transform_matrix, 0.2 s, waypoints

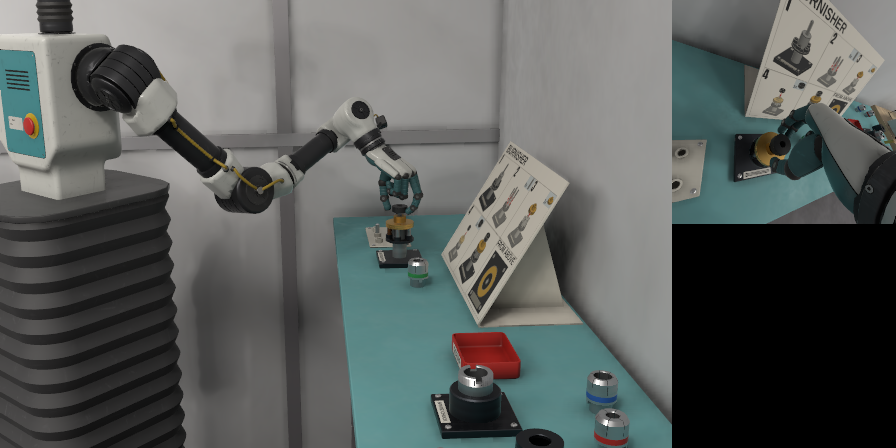R 547 -408 129, 2 1 -100, 19 -98 -1, 40, tips 15 19 124, 24 74 125, 6 74 126, -10 40 66, -21 39 60. Base. Camera -884 -1445 578, 73 63 -27, 65 -76 -2
matrix: 0.982 0.189 0.016 0.547 0.189 -0.982 0.015 -0.408 0.018 -0.011 -1.000 0.129; gripper: 0.040; thumb: 0.015 0.019 0.124; index: 0.024 0.074 0.125; middle: 0.006 0.074 0.126; ring: -0.010 0.040 0.066; little: -0.021 0.039 0.060
base: 0.000 0.000 0.000

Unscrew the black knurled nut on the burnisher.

matrix: 0.951 -0.309 0.002 0.547 -0.309 -0.951 0.002 -0.408 0.001 -0.003 -1.000 0.130; thumb: 0.014 0.019 0.124; index: 0.024 0.073 0.125
